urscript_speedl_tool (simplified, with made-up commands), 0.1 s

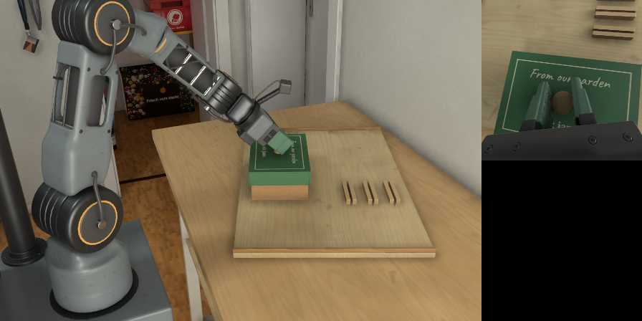R 69 505 1057, 68 71 17, 24 0 -97, 25. Camera 613, -2 46 89, 100 4 0

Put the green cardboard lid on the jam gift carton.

speedl(in_tool([-0.005, -0.002, 0.006, 0.00, 0.00, 0.00]), a=5)
rq_move(255)
